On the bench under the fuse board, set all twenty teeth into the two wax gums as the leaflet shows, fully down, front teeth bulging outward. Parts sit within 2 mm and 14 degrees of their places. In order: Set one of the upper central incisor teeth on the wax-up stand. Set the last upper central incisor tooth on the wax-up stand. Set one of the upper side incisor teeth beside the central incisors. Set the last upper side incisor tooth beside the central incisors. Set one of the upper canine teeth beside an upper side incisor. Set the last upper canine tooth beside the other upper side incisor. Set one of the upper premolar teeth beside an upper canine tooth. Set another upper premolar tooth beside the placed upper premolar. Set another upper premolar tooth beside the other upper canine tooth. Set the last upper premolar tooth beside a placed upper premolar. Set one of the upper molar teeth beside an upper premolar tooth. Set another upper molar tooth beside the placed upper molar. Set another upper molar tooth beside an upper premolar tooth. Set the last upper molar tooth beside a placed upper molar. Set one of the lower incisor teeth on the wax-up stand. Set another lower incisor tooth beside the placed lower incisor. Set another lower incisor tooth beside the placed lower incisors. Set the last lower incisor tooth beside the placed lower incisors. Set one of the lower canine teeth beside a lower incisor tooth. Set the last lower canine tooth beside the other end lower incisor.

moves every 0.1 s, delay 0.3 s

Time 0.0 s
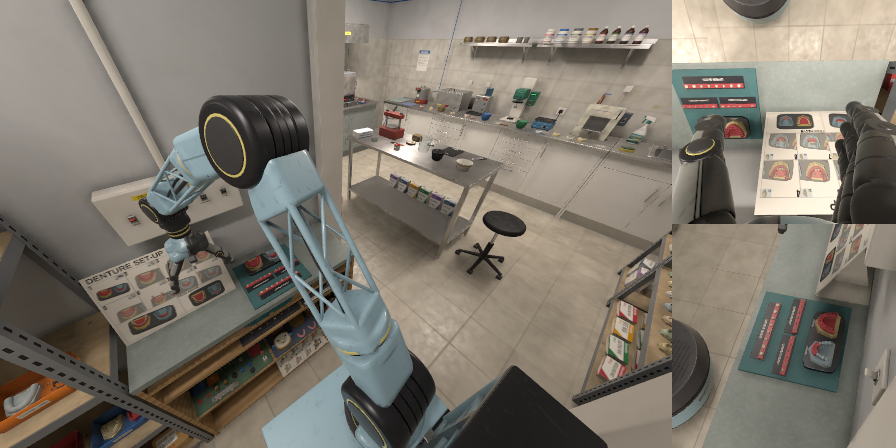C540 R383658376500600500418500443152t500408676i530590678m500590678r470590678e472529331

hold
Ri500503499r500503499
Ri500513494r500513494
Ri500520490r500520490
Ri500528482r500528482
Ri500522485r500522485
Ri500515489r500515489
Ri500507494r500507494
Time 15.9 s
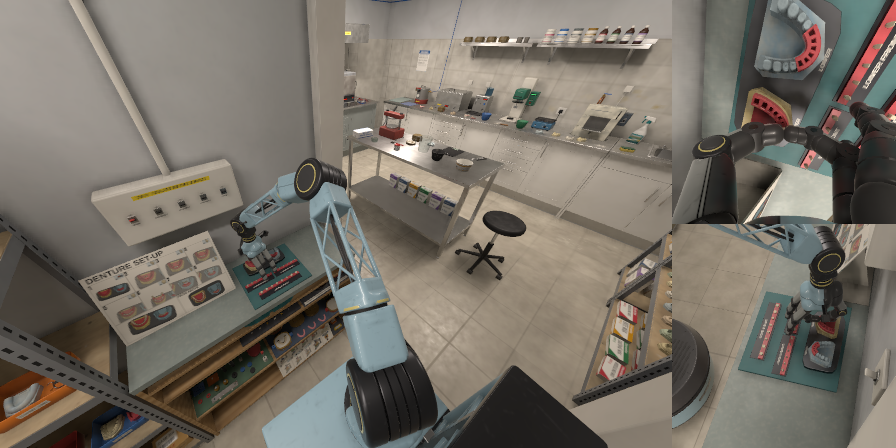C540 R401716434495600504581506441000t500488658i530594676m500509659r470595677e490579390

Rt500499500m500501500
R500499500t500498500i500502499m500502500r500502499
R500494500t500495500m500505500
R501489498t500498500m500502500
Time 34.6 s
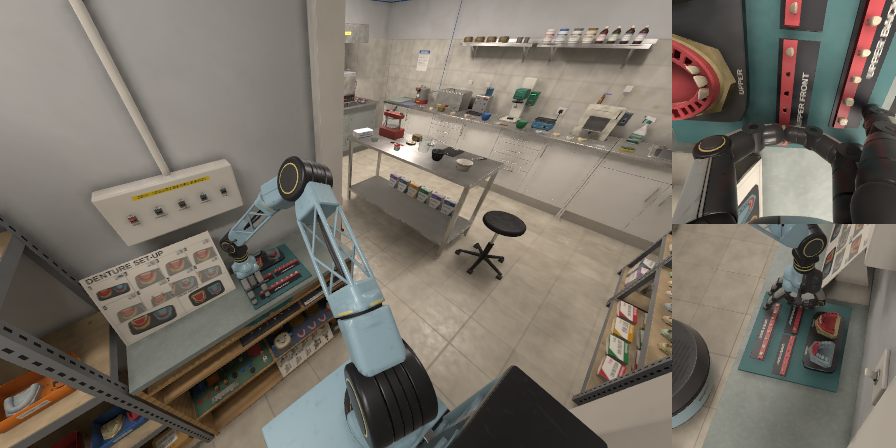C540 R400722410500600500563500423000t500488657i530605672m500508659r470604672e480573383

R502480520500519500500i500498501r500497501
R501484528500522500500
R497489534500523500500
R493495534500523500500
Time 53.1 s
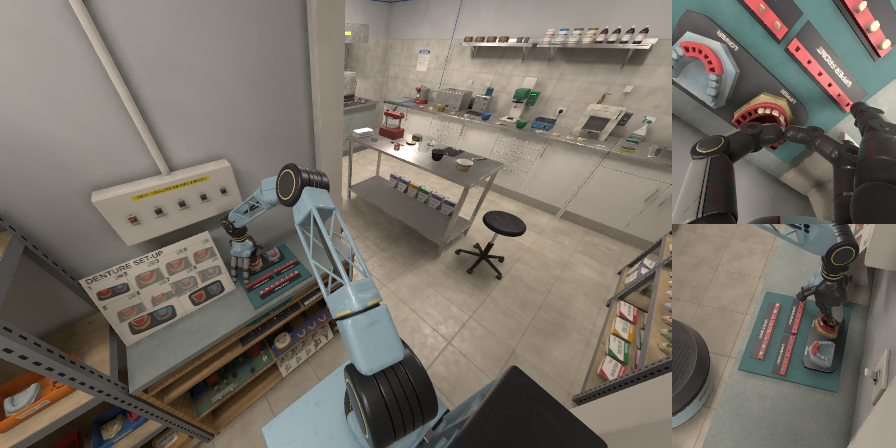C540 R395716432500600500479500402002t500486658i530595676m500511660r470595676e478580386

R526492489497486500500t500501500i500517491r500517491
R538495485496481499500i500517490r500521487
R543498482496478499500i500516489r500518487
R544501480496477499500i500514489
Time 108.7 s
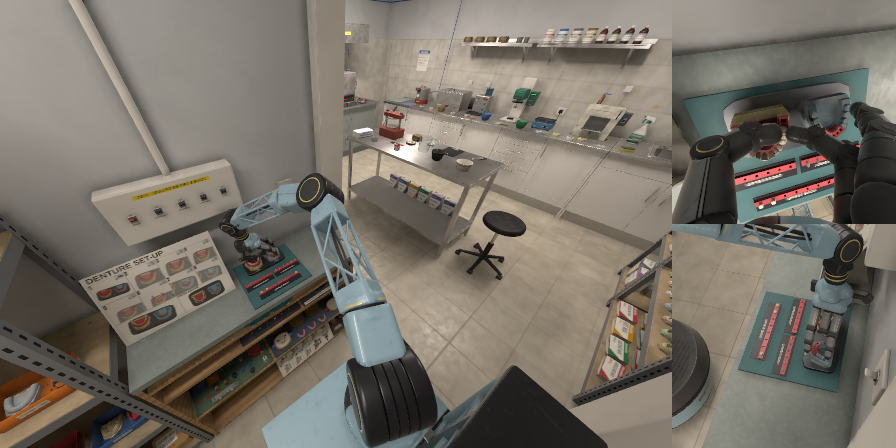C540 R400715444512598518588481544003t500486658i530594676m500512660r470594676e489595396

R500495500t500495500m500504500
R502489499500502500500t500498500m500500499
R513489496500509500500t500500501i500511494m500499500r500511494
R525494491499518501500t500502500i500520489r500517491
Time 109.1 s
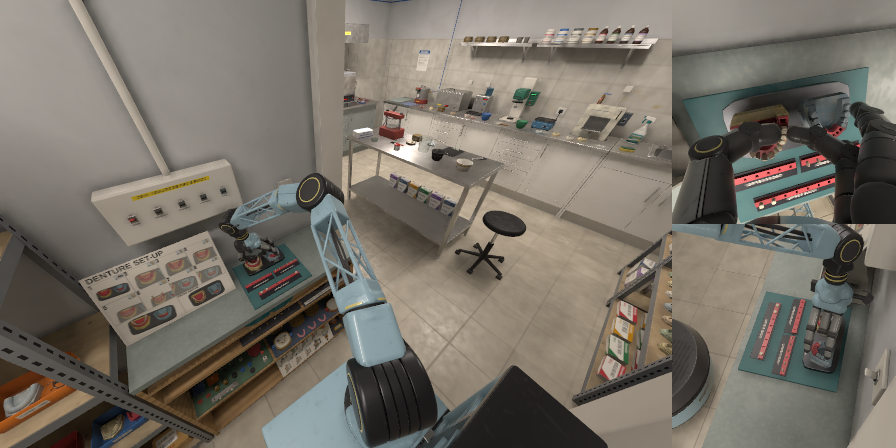C540 R401715444512598518588481544007t500484658i530594676m500514660r470594676e489594396

R536497489499525501500i500520489r500517491
R542498486498529501500i500515490r500516490
R544500485498531501500i500512491r500514489
R545501485498531501500i500509493r500511491
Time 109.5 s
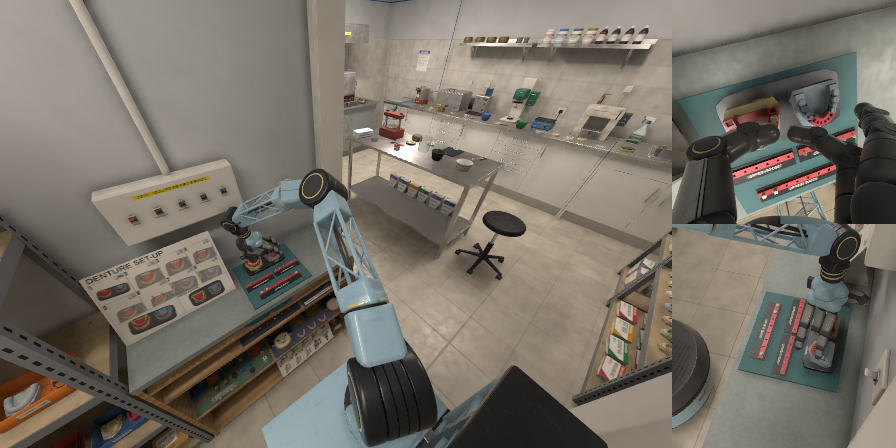C540 R408711441514598515595482527008t500483658i530608669m500514660r470606670e495588395

R544503485498531501500i500506495r500507494
R545505485497531501500r500504497e526484497
R545507485498531501500i500500499e526484496
R543509486498531501500i500504496
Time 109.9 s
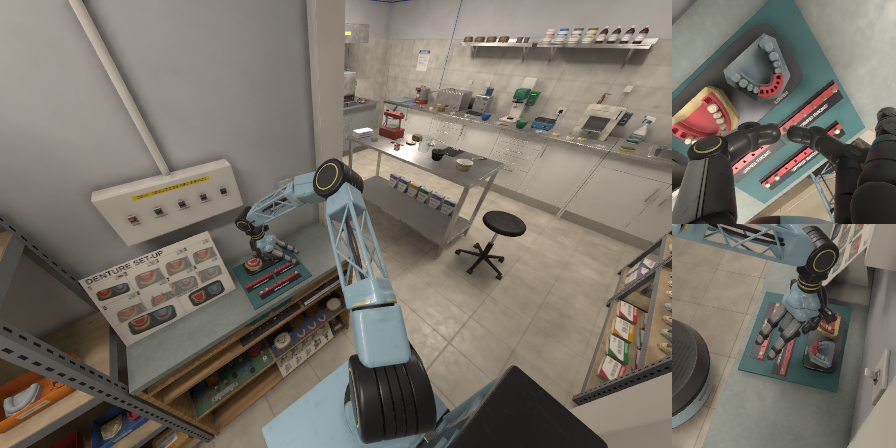C540 R427712434517598506597485483007t500484658i530623658m500514660r470622659e507580394

R536511488498530501500i500503497
R526512492499528502500i500503497
R515512496499520501500i500503497
R507509498499512500500i500503497
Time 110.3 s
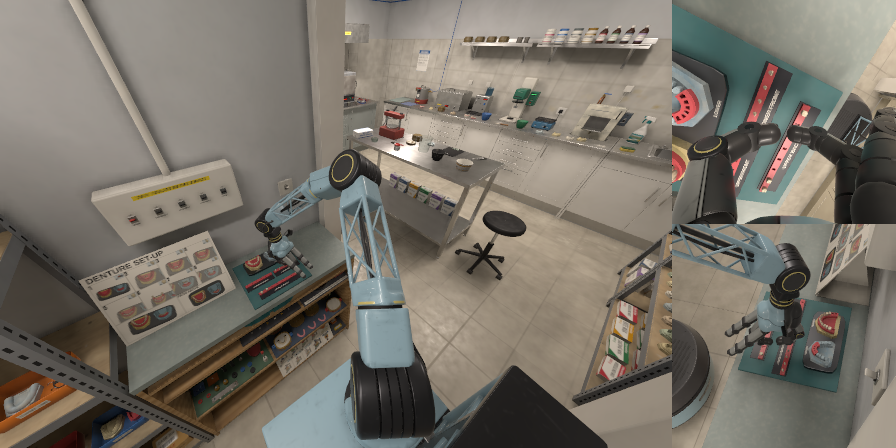C540 R445715428515599496579486441007t500484658i530621661m500514660r470625657e518574393

R502505499500506500500i500503497
hold
Ri500503497
Ri500503497
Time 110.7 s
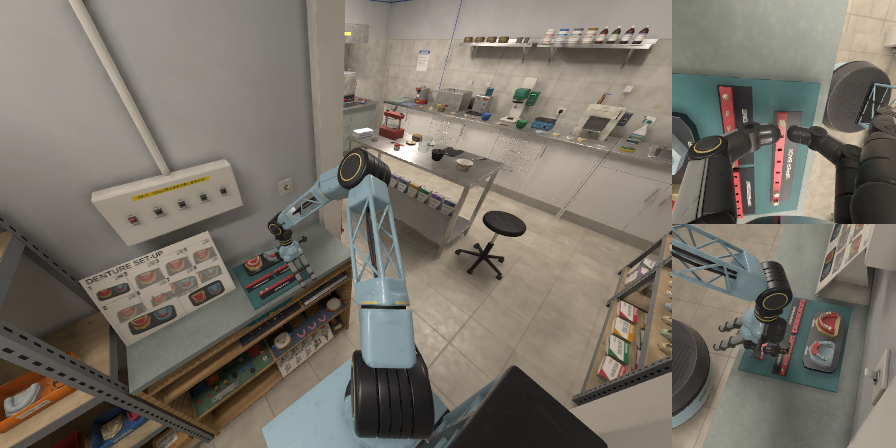C540 R451720426512599492561486422007t500484658i530619662m500514660r470625657e520574393

hold
R500500500
hold
Ri500506495
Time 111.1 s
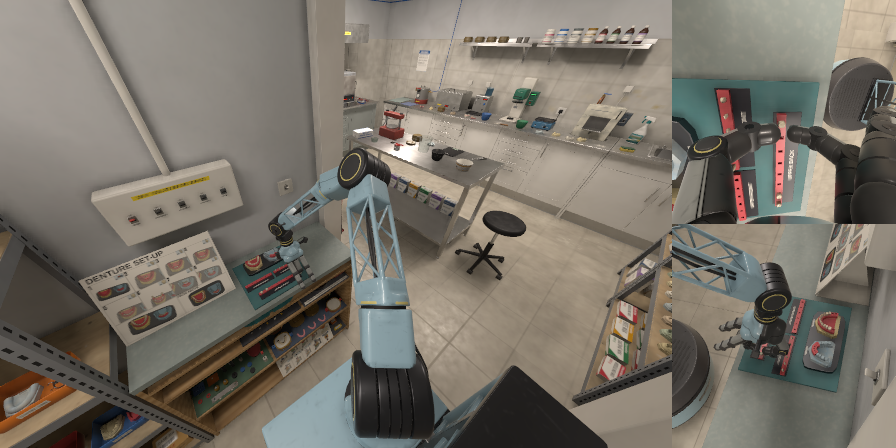C540 R451720426512599492561487422007t500484658i530616664m500514660r470625657e520574393

hold
hold
R500506500i500505496
R500512500i500505496
R500511500i500505496
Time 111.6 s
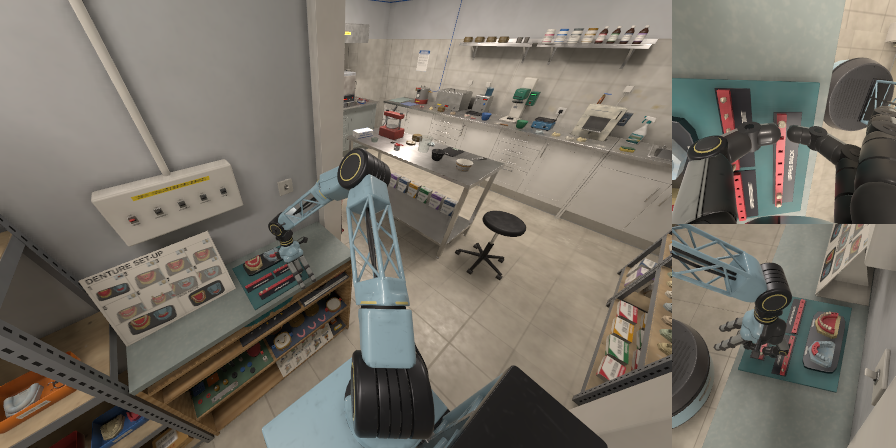C540 R451720426512599492561487422007t500484658i530618663m500514660r470625657e520574393

R500507500t500502500i500504496m500498500
R500503500500499500500t500505500i500503497m500495500
R500501500500498500500
Rt500500499m500499500
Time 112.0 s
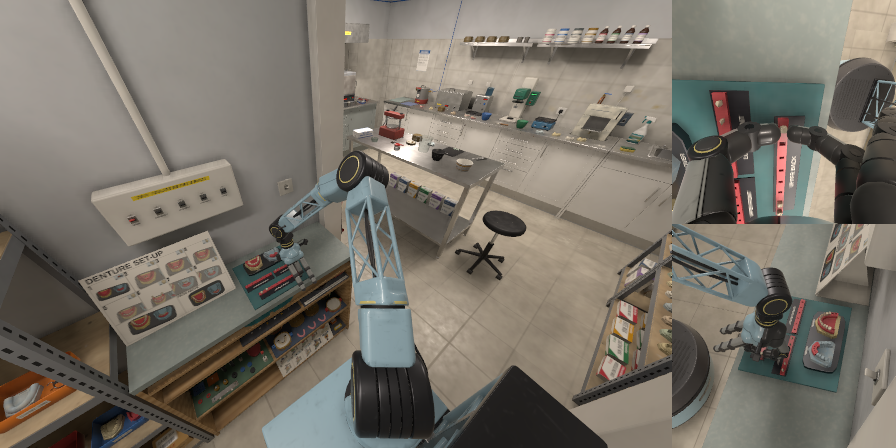C540 R451724426512599492561487422006t500484658i530623659m500513660r470625657e519577394

Rt500501498i500497502m500496497r500498502
Ri500493506m500495496r500494505
Rt500503499i500493506m500495497r500492507
Rt500504499i500492506m500494498r500492507
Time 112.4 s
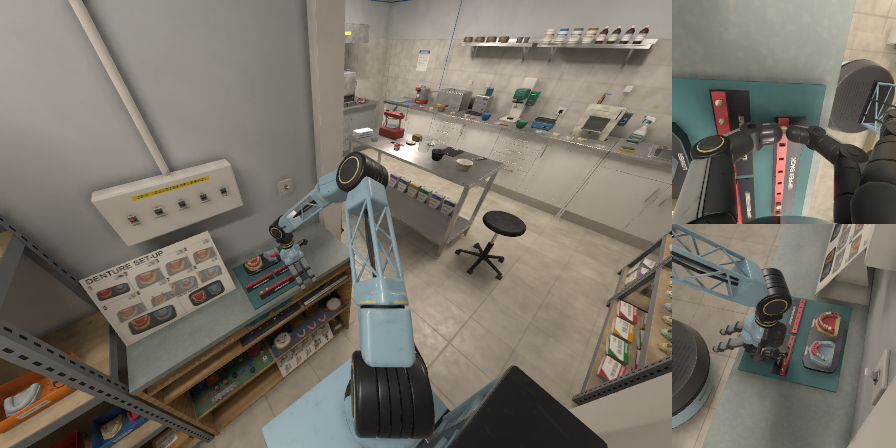C540 R451724426512599492562487423004t500485658i530624658m500512660r470624657e519577395

Ri500492506r500492506
Ri500492506r500492506
Ri500492505m500494497r500493505
Rt500503498i500492505r500493504
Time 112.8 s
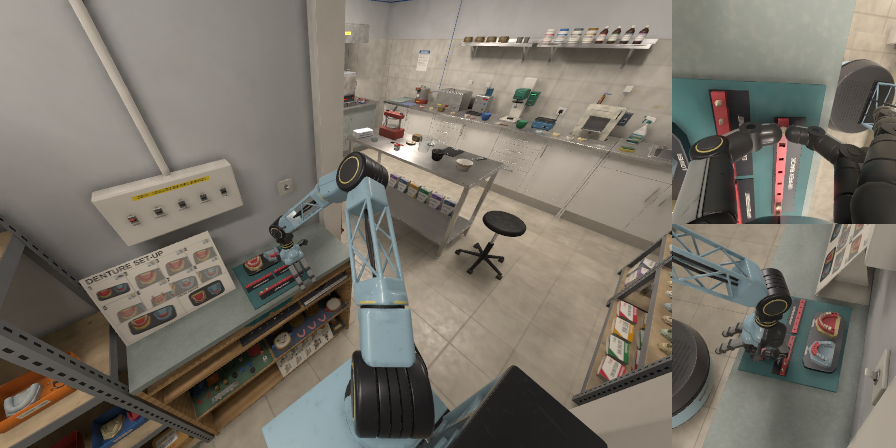C540 R451724426512599492562487423003t500486658i530614665m500512660r470615665e519577394

Ri500492505r500496502
Ri500492505r500496502
R500497500i500492504r500494503
R500493500i500495502r500493504
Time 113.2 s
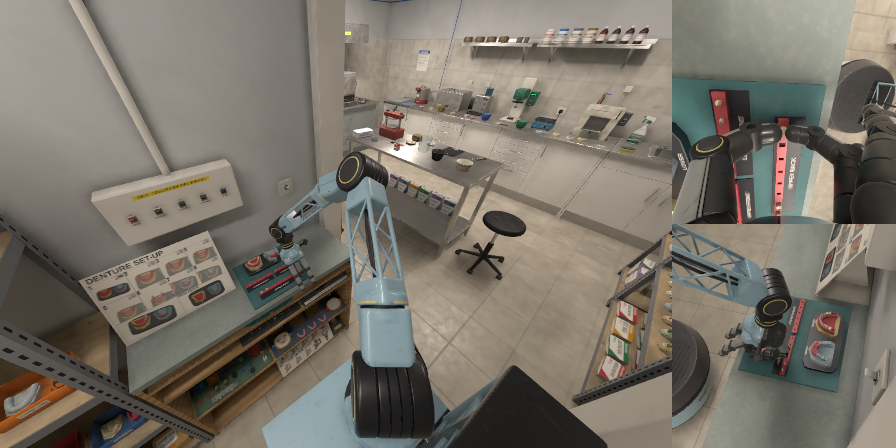C540 R451724426512599492562487423003t500486658i530605671m500512660r470606671e519577394

R500489500
R499486500500498500500i500497501r500495502
R492483502500491499500
R482481504500483499500
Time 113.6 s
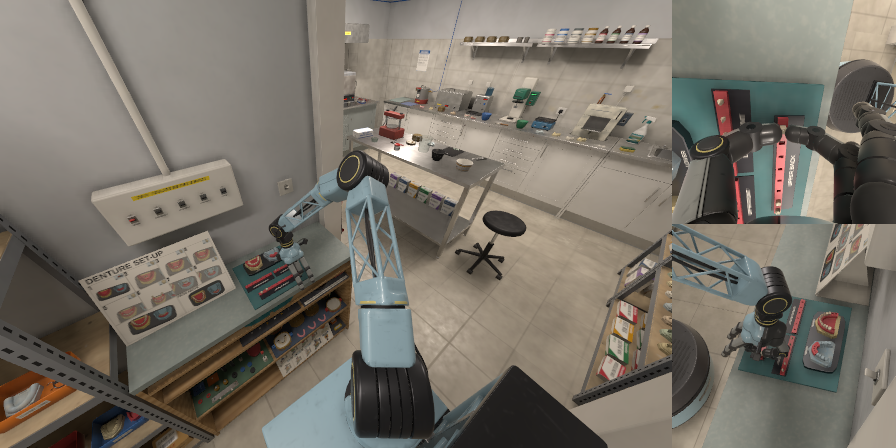C540 R451721426512599492562487423003t500485658i530597675m500512660r470600674e520576394

R471484507500476498500r500497501
R464486510500472498500
R460490511501470498500
R459491511501470498500
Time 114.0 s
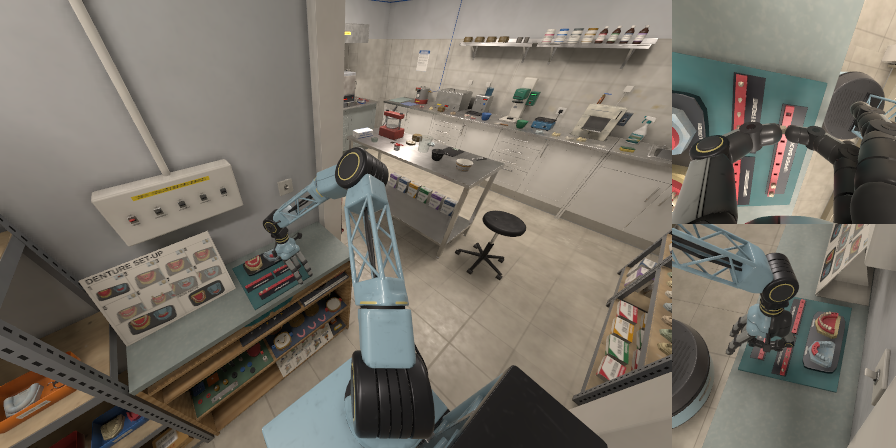C540 R444714428514599496578486439003t500485658i530595676m500512660r470596675e516574393

R460493512501470498500
R460495513502470499500
R460497513502470499500
R460498514503470500500
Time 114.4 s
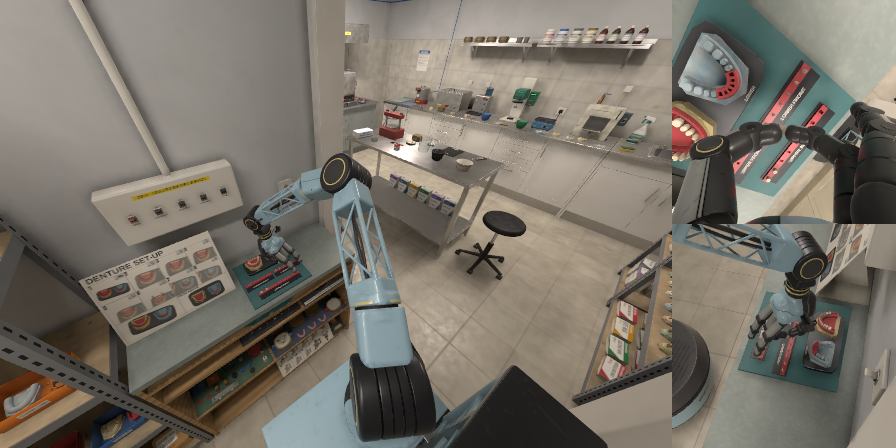C540 R427710434518598503596483479003t500485658i530595676m500512660r470594676e505580394

R461500515503470500500
R464502516503471500500
R471504515502473500500
R480505512502477501500
